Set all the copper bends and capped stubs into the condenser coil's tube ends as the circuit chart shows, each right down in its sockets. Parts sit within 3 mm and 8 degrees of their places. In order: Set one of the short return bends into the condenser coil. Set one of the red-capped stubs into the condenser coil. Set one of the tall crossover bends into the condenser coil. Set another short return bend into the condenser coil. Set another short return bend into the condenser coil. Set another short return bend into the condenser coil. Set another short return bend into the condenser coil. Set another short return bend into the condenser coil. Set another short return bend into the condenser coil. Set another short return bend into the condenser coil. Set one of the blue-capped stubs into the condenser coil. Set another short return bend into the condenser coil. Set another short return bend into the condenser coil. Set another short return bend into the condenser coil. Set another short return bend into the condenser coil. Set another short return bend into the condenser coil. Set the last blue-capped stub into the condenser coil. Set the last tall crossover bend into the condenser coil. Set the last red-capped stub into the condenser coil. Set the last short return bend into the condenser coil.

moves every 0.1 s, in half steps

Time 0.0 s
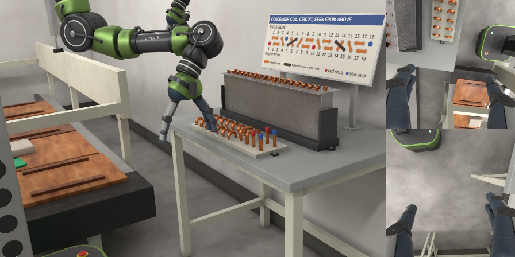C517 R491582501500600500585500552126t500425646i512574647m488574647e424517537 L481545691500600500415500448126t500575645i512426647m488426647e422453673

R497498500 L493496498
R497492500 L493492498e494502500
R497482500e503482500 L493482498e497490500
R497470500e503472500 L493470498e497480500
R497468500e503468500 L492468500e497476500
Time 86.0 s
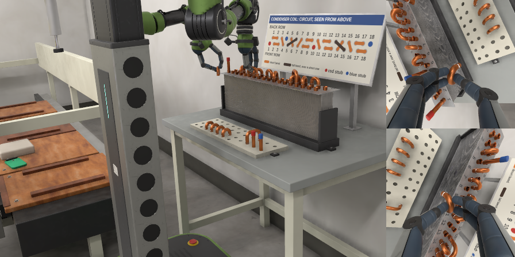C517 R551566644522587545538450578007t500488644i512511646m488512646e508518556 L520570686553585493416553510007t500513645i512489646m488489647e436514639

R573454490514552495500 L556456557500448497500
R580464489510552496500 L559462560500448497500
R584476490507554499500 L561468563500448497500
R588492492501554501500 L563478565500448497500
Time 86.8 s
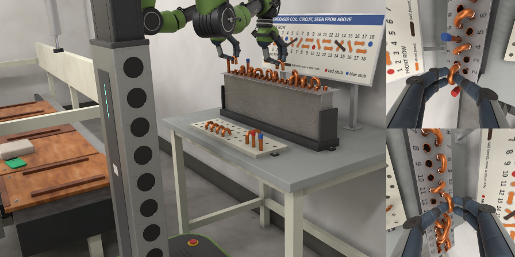C517 R578562641544586528574448544007t500488644i512511646m488512646e515517565 L541564707550583524425555464007t500513645i512489646m488489647e455518652

R526550495 L520542522
R509534497 L508528509
L500514500500498500500
hold
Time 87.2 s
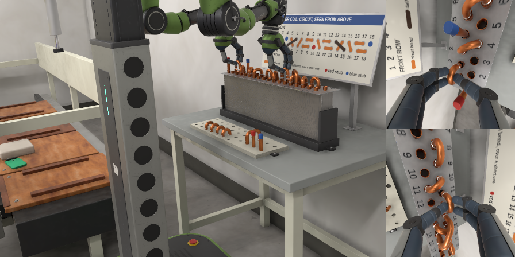C517 R581569640543587523577451542007t500488644i512511646m488512646e517516567 L544569710549583526427556461007t500513645i512489646m488489647e457518654

hold
L499500499
hold
hold
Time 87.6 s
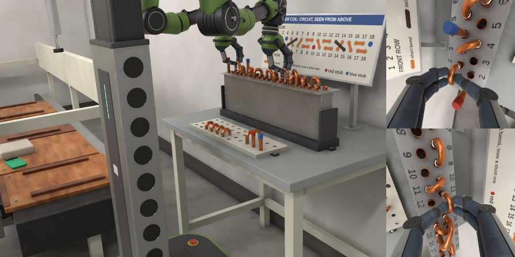C517 R581569640543587523577451542007t500488644i512511646m488512646e517516567 L543569710549583526427555460007t500513645i512489646m488489647e457518654

R499500499499500499500 L500500500503500503500
R499502499497500497500 L501502499503500506500
R499506499 L501506499
R499510499 L501510499
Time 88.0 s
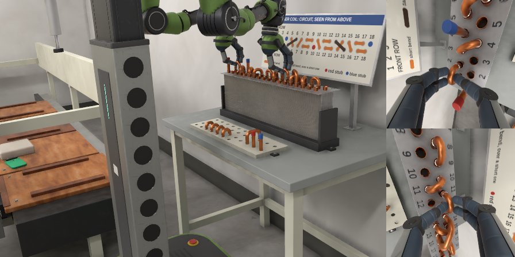C517 R581569640544587522576451542007t500488644i512511646m488512646e517516568 L544570710547584527426555461007t500513645i512489646m488489647e458518654

R499512499 L500514497i500507498m500508497
R497514497 L499514499
R497514497 L499512499
R497514497 L499512499
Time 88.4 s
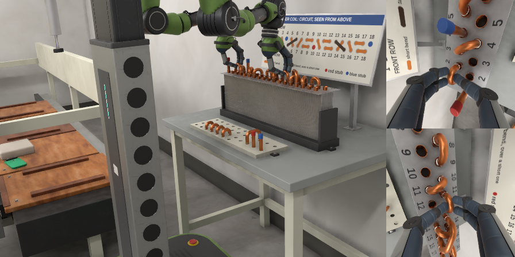C517 R581571640544587522576451542007t500488644i512511646m488512646e517516567 L544572710547584527425554461006t500513645i512489647m488489647e458518655

L499508499
hold
R499502499t500506498m500492497
hold
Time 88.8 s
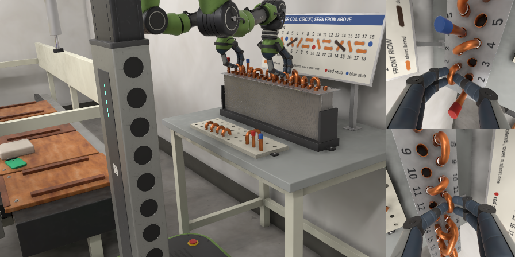C517 R581572640544587522576451542007t500488644i512511646m488512646e517516567 L544573710547584527425554461006t500512645i512489647m488489647e458517655

hold
R497500497t500503499i500496499m500496499 L497500497t500496499i500504499m500504499
R494500497t500501500i500500501m500500501 L496500496t500501500i500501500m500501500
Rt500499500i500502500m500502500 Lt500502500i500499500m500499500
R494498497t500497500i500503500m500503500 L494498497t500503500i500497500m500497500
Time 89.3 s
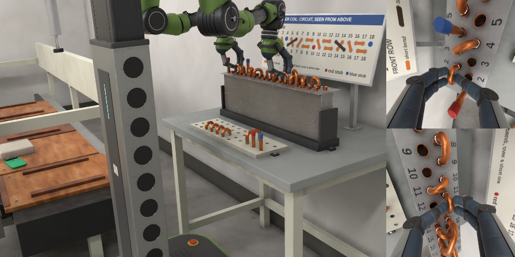C517 R581572640544587522576451542009t500487645i512513647m488513647e517516567 L543573710547584527425554461009t500514645i512488647m488488647e458518654

R493484496i500502499m500502499 L493484496t500503500i500496500m500496500
R488466492501498499500 L488466490500502500500t500503500
R466448487503492497500t500499500i500502500m500502500 L477448472500506500500t500501500i500497499m500497499
R445442482503484497500t500498500 L464442452501514501500t500501500
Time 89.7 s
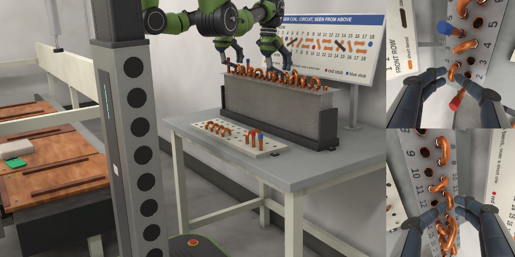C517 R580570640544587522576451542013t500485645i512515646m488515646e515517566 L543570709547584527425554461015t500517645i512484647m488484647e457518653

R427456478503472497500t500498501 L454456436500526503500i500499500
R420478476501462499500t500498501 L449476427500538503500
R419500477500454500500 L449498427497546503500
R420514479499452501500 L450512429497550503500
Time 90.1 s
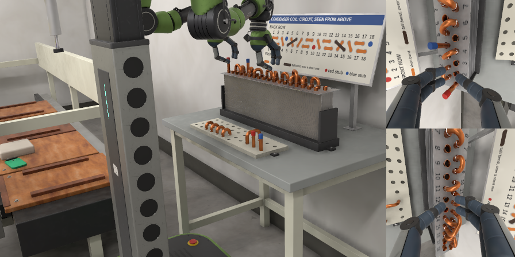C517 R568564637540586531567449555017t500482645i512516646m488516646e509518558 L535564699549585519419553475017t500517645i512483647m488483646e448517648

R423524479497450503500 L452522430498550504500
R424530480499450501500 L451528433498552504500
R426536479499450501500 L451532433498552504500
R427540478500450500500 L453536435498552504500
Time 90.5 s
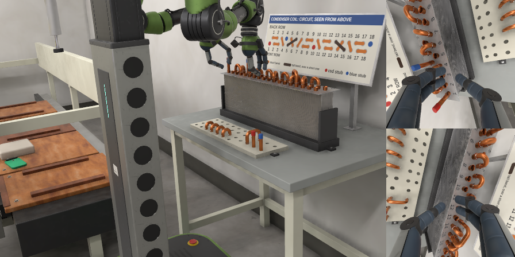C517 R556568634530587539550450571017t500482645i512516646m488516646e505517550 L528568688551586504414551497017t500517645i512483647m488483646e439516644

R429544479500450500500 L453540435500550506500
R431546479500448500500 L456544438501550504500
R434550482500448500500 L457550439501550504500
R437554482501448501500 L460554442500550506500
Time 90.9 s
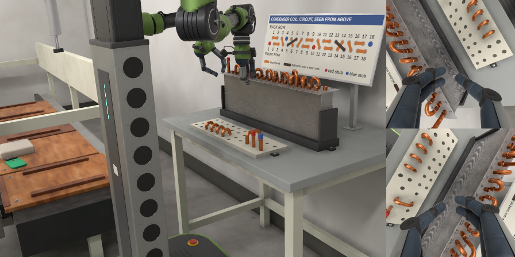C517 R546574632520587545532450581017t500482645i512516646m488516646e502517543 L521574679548587492415549518017t500517645i512483647m488483646e432514641

R441558484501450501500 L462556445500550506500
R444562484501450501500 L464560446501550504500
R447564484500450500500 L466562449501550504500
R450568484500450500500 L466566452501552504500
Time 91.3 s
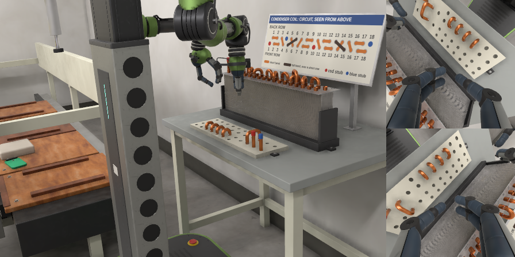C517 R537583630507587549509450586017t500482645i512516646m488516646e500516539 L515583670542588480421547540017t500517645i512483647m488483646e427512641

R455570487500450500500 L470570456501552504500
R459572489500448500500 L473572459501552504500
R464574490500448500500 L476576465503550503500
R468578492499448501500 L480580470503550503500
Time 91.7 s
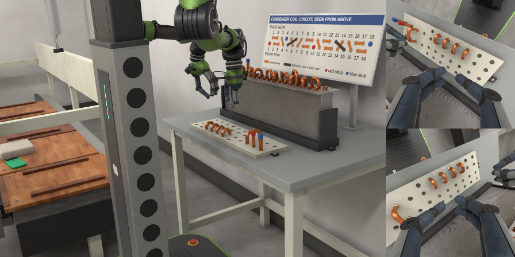C517 R529596628491587549483450585017t500482645i512516646m488516646e501516538 L510595663532590469436544563017t500517645i512483647m488483646e426512643

R475584493499450501500 L483586472503548503500
R479590495499454501500 L487592477503546503500
R483594497501464501500 L489596483501536501500
R489592500 L493594487501522501500
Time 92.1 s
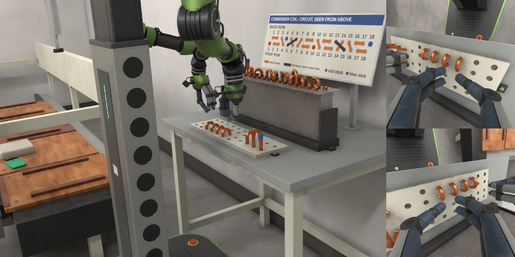C517 R525607627480587545464450579017t500482645i512516646m488516646e503517542 L508607659523590464451543576017t500517645i512483647m488483646e429513646

R491580503500490500500 L499580490
R494560505 L500562492
R496538504 L500538494
R497518503
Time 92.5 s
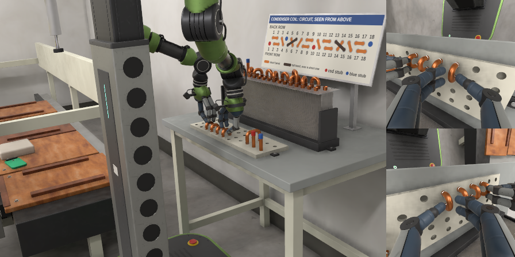C517 R524620628476587544459450576017t500482645i512516646m488516646e505517548 L507620658520591463456542579017t500517645i512483647m488483646e434515648

hold
hold
hold
Rt500504500i500497500m500496500 L500500497500502500500t500497500i500505499m500504500
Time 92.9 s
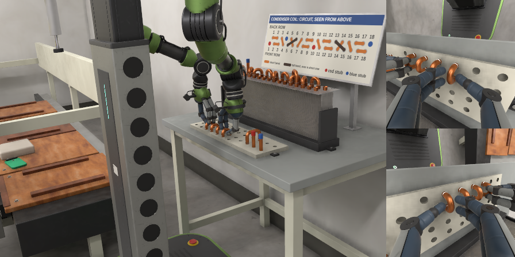C517 R524621628476587544459450576017t500482645i512516646m488516646e505517549 L508621658520591463456542579017t500517645i512483647m488483646e434515648

Rt500505500i500496500m500495500 Lt500496500
R499500499501498501500t500505500i500496500m500495500 Li500505500m500504501
Rt500505500i500496500m500495500 Lt500496500i500504500m500504500
R499500499t500501500i500496500m500499500 Lt500496500i500504500m500505500
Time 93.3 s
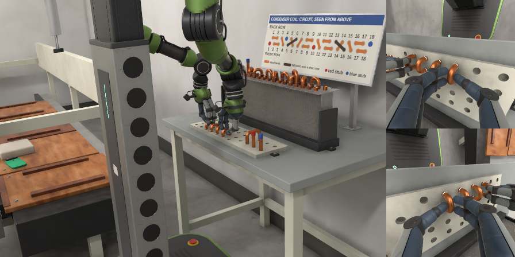C517 R524621628476586544459450576009t500487646i512513647m488512647e505517549 L508621657520591463457542580009t500514645i512487647m488487647e435515648

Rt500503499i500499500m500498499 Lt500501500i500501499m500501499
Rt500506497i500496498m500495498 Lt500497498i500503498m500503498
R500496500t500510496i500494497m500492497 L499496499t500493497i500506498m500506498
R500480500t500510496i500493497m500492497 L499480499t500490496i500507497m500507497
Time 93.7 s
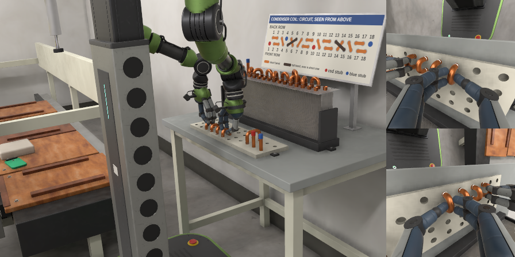C517 R523621628475586544459450576008t500488645i512512647m488512647e505517549 L508621657520591463457542580008t500514645i512488646m488488646e435515648

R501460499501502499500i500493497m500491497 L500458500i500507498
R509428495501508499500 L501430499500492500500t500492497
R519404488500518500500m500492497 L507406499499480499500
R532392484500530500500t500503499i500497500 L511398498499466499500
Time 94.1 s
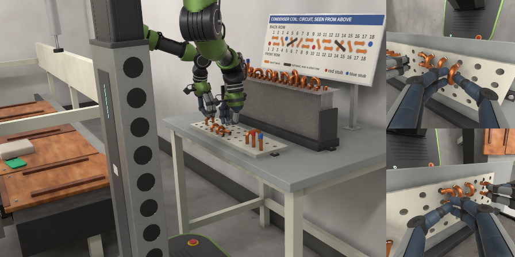C517 R525612628477586545461449577000t500496642i512506644m488505645e503517544 L508613657521591463454542578007t500513645i512489646m488489646e430514647

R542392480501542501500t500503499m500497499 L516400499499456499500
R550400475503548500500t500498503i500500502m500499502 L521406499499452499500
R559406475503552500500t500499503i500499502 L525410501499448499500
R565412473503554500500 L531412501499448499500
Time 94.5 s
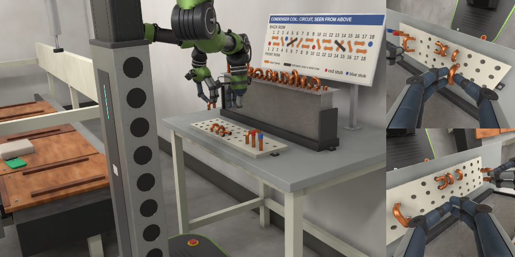C517 R532596624488586550480449583000t500494645i512506646m488505646e499515537 L511598658530590469437543565007t500513645i512489647m488489646e425512647

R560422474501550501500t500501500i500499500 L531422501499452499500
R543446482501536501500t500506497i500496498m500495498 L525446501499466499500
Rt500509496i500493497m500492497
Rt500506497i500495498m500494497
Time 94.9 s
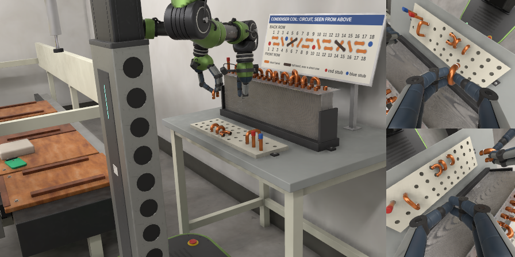C517 R540587621498585552498448585000t500496644i512505646m488504647e495515535 L515588658536590476426544551007t500513645i512489647m488489646e425512648

Rt500501500i500499500m500498499 L500498500
hold
L500496500
Rt500498500i500502500m500501500 L501482499
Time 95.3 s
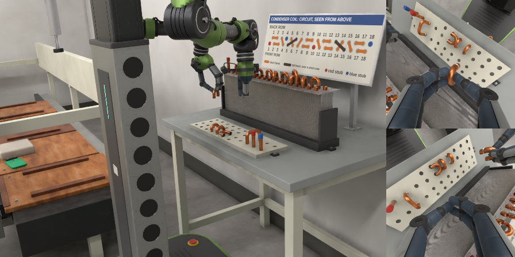C517 R540586621499585552500448585000t500496645i512505646m488504646e495515536 L516588658537590476425544549007t500513645i512489647m488489646e425512648

Rt500491500i500508500m500508500 L507464499500496500500
Rt500487500i500511500m500512500 L520444501500486500500
Ri500510500m500511500 L534430501499472499500
L548426502499458499500
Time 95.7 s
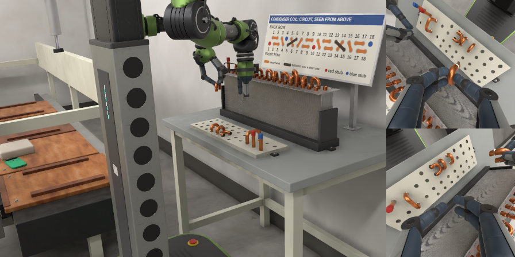C517 R540586621499585552499448585015t500484645i512515646m488515646e495515536 L519579658539590479421544543007t500513645i512489647m488489646e426512648

L557430502499450499500
L564438504499448499500
L566444504499448496500
L571450505499448493500
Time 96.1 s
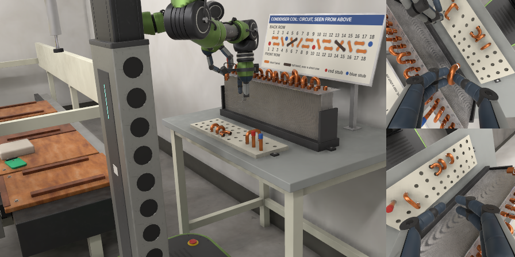C517 R540586621499585552499448585018t500482645i512517646m488517646e495515536 L529570659545589491413546519007t500513645i512489647m488489646e433515650

L572454504499448490500
L573460503499448487500
L576466503498448486500
L579470503498448489500
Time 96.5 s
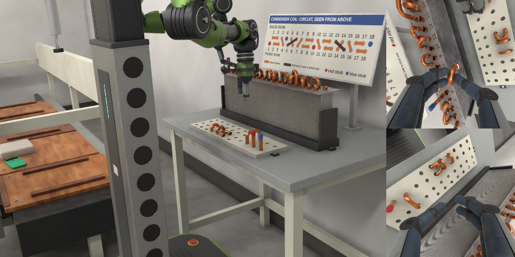C517 R540586621499585552499448585018t500482645i512517646m488517646e495515535 L541563660551586504414551495007t500513645i512489647m488489646e441516652

L582476506496448493500
L585484506496448496500
L585496506496448498500i500508497m500506498
L581516504497454506500
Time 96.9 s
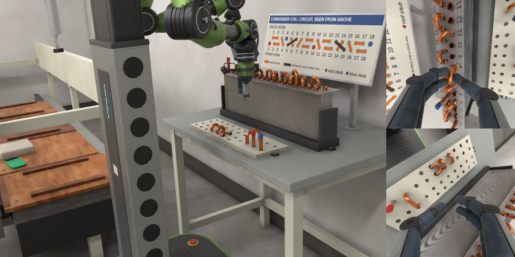C517 R541586621499585552499448585018t500482645i512517646m488517646e495515535 L554561661550585516420553470007t500513645i512489646m488488646e453518653

L571534503498460510500
L548544502498474510500
L527544502
L508530500500494503500
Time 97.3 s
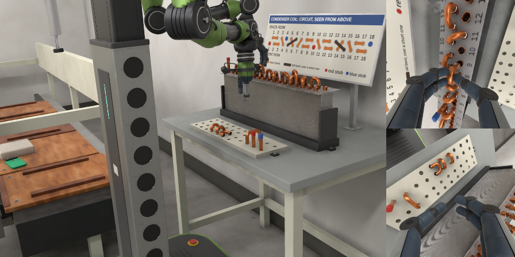C517 R541586621499585552500448585018t500482645i512517646m488517646e495515535 L562568661543587523423549459007t500513645i512489646m488488646e465517653

L500516500
L499506499500500500500
hold
hold
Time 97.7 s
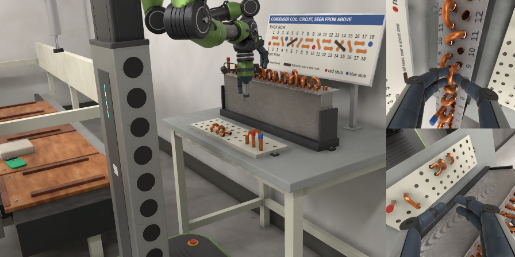C517 R540586621499585552499448585018t500482645i512517646m488517646e495515535 L562569661543588523423548458007t500513645i512489646m488488646e466517653

hold
L499498501500502500500
hold
L497502500
